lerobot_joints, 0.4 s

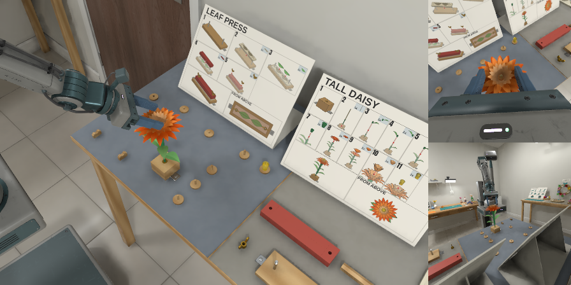R joints 64 7 46 137 32 -15 149, 518 -175 1042, 71 -31 -63, -40 -92 0, 58. Torso joints 509. Camera 174 -798 1793, 41 47 -78, 76 -65 0
{"j1.pos": 63.7, "j2.pos": 7.4, "j3.pos": 46.5, "j4.pos": 136.7, "j5.pos": 31.9, "j6.pos": -15.4, "j7.pos": 148.7, "grip.pos": 52, "t1.pos": 509.3}

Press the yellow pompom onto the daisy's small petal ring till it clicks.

{"j1.pos": 74.9, "j2.pos": 6.8, "j3.pos": 53.1, "j4.pos": 130.3, "j5.pos": 13.4, "j6.pos": -5.5, "j7.pos": 160.9, "grip.pos": 52, "t1.pos": 509.2}
